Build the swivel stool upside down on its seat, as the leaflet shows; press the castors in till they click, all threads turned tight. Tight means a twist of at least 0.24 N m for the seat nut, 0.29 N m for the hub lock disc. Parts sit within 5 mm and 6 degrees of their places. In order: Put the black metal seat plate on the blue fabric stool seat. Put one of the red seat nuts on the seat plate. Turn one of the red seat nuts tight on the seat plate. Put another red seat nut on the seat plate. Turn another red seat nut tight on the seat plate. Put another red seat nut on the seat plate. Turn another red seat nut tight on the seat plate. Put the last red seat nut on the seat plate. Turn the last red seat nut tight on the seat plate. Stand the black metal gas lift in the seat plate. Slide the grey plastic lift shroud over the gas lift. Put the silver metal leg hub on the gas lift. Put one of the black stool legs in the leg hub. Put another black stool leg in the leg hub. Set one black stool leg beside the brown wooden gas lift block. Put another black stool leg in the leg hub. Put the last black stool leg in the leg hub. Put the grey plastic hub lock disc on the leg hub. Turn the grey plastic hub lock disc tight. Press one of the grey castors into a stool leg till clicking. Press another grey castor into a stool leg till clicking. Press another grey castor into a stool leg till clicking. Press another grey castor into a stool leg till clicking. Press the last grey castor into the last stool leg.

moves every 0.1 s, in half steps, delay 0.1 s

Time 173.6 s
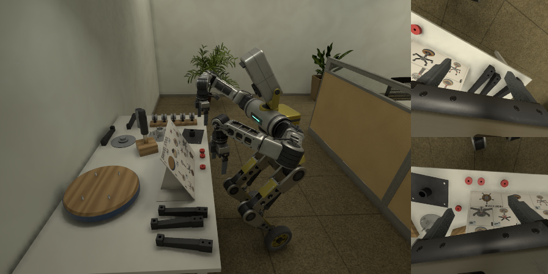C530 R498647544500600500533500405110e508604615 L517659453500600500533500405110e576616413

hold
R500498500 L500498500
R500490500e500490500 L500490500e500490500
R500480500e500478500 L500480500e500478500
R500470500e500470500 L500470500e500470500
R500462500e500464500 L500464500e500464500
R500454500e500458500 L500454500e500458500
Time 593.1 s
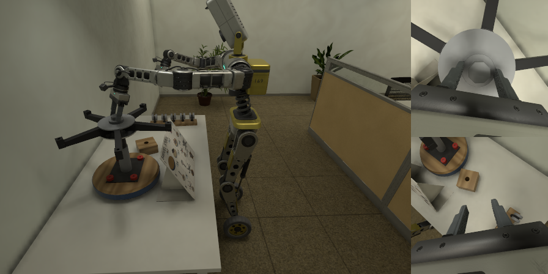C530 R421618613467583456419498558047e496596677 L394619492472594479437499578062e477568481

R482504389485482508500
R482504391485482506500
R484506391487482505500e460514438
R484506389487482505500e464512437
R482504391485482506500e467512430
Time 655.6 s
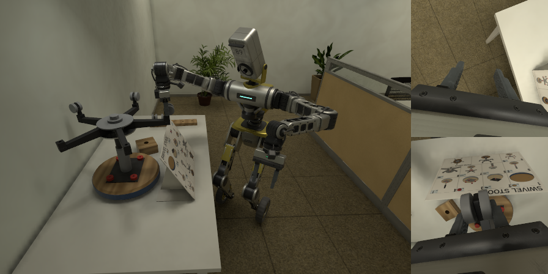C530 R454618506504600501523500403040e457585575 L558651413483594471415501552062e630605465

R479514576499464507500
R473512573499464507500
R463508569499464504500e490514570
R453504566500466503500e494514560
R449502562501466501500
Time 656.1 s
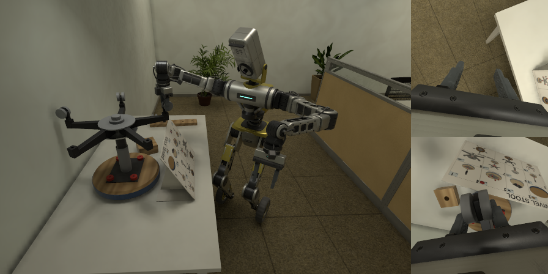C530 R448621526499600499556500417040e451590595 L558651413483594471415501552062e630605465

R446502559501466501500
R441504555500464503500
R437502551500464503500
R434502545500466503500
R431502540500466503500
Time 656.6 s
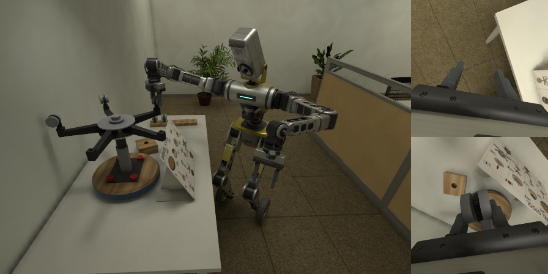C530 R432621543500600499581499441040e450596607 L558651413483594471415501552062e630605465

R426502536500466503500
R429502530500468503500
R455502516500480503500e501494499
hold
hold
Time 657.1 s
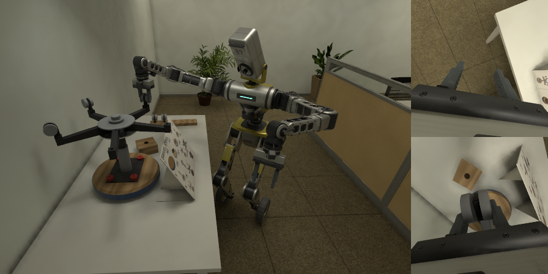C530 R416621552500600498595499468040e450597608 L558651413483594471415501552062e630605465

hold
hold
R499502499499502501516
hold
hold
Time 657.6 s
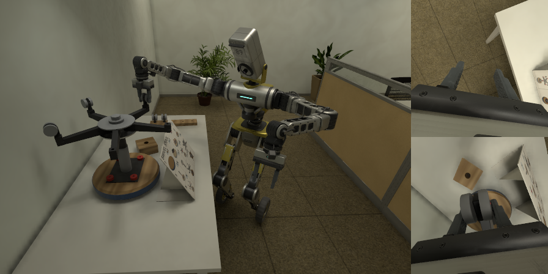C530 R416621551500600498595500467056e450596608 L558651413483594471415501552062e630605465

hold
R500500500
hold
hold
hold
R500464500
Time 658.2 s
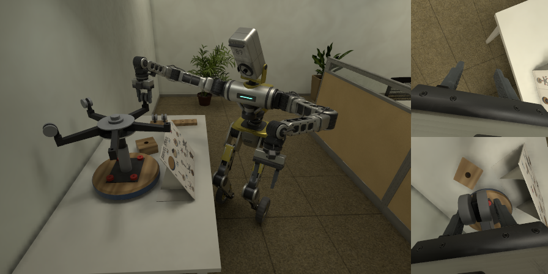C530 R415622551499600498594500467056e450596608 L558651413483594471415501552062e630605465

R503436508500498500500e511458491
R516466533496494502500e511482535
R524520560492490503500e508534580
R526558573492488503500
R528568572490488502500
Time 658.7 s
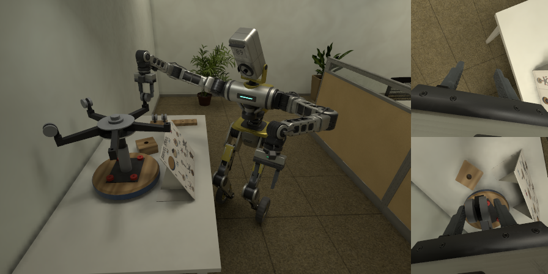C530 R418616558498600495596500471056e452595616 L558651413483594471415501552062e630605465

R526566575490488502500
R520564581490488502500
R513558586490488502500
R507552590492488500500
R498544593492488500500
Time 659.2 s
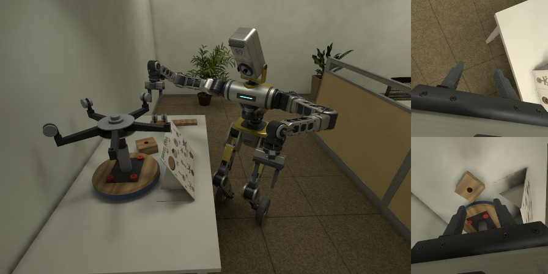C530 R424634580496599485598501482056e460618639 L558651413483594471415501552062e630605465

R493536597492488500500e555540553
R489532601492488500500e559512557
R487530600490488499500e557496553
R487532600490488499500e557490547
R489536598490488502500e554482542
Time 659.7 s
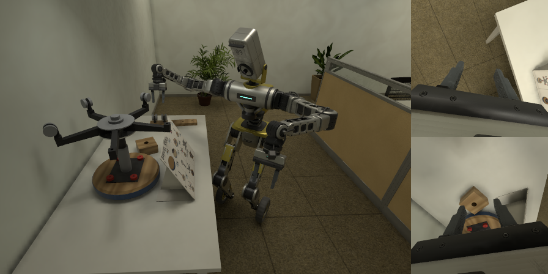C530 R422644607499597475600500494056e475627654 L558651413483594471415501552062e630605465

R490540597490488502500e553474537
R493544594492486500500e544468529
R494546592492486500500e529476519
R494550592492488500500e516492509
R495554591492490500500e506506503
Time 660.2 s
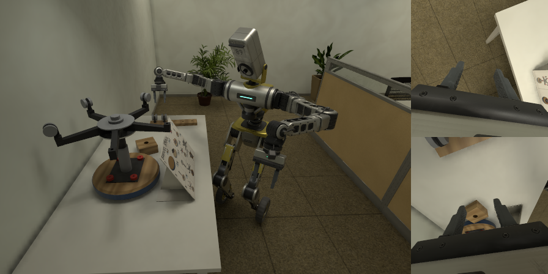C530 R420655633502594466600500506056e488620663 L558651413483594471415501552062e630605465

R495554591494494500500e497512497
R495554591497496500500
R497558586
R498568564
R500572538
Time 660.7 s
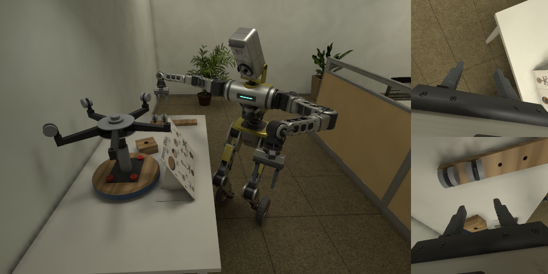C530 R418671658504592461599500511056e486623662 L558651413483594471415501552062e630605465

R498546517
R499514504
hold
R500500500
R500506497
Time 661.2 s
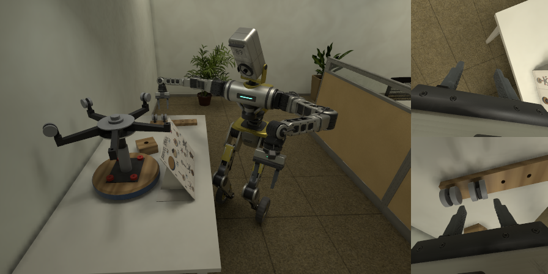C530 R418681664504592462599500511056e484626660 L558651413483594471415501552062e630605465

R502536486
R505566474501500499500
R504572472
R503562473
R503552479
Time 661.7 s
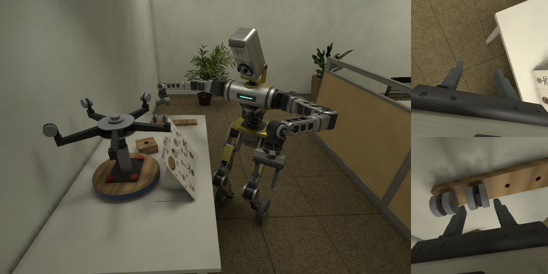C530 R419692659505593462599499511056e485631660 L558651413483594471415501552062e630605465

R502542483
R501522490
R500506497
hold
hold
R500500500500500500460
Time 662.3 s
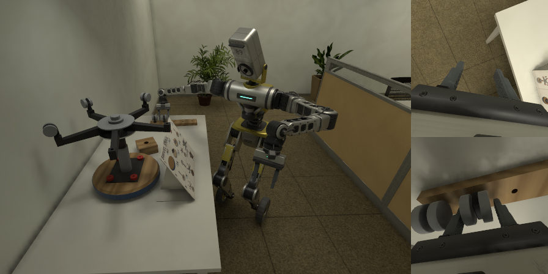C530 R419701655505593462599500511056e485635659 L558651413483594471415501552062e630605465

R500500500500500500460
R500500500500500500460
R501500501500500500490
R501500501500500500490
R500500500500500500490
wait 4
R500462503
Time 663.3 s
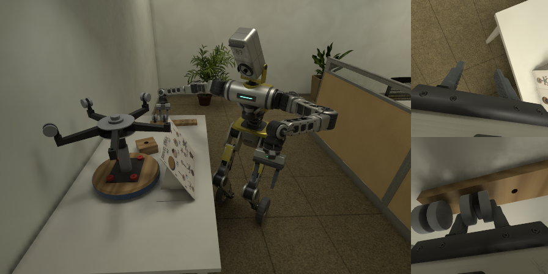C530 R419701655505593462599500511040e485635659 L558651413483594471415501552062e630605465

R500424500500502500500
R503412476500514500500
R505420445500528500500
R508430423500536500500
R510440412500536500500
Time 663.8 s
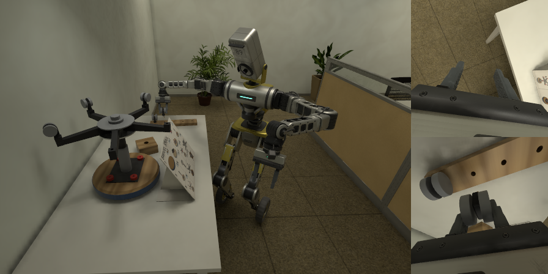C530 R420682648499593463600500497040e492629664 L558651413483594471415501552062e630605465

R510446406499536499500
R510446406499536499500
R510446406499538499500
R510446406500538500500e493490499
R510446406500536500500e483492495
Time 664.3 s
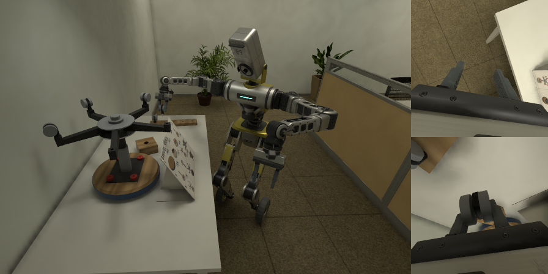C530 R423667622486593466593500462040e498625667 L558651413483594471415501552062e630605465

R512446408499536499500
R512446408500538497500
R512446408500538497500
R512448408500536500500
R513450409500536500500e427486458
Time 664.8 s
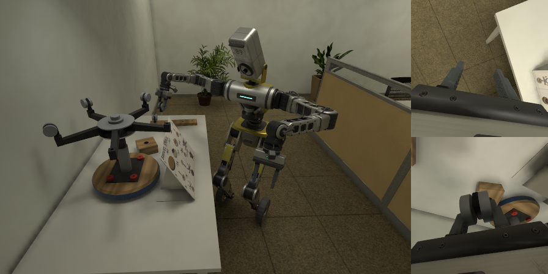C530 R427652597476593473574500433040e488620664 L558651413483594471415501552062e630605465

R515450407499538499500
R513450406499538499500
R516454406500538497500
R517456404499538499500
R519456406500538500500
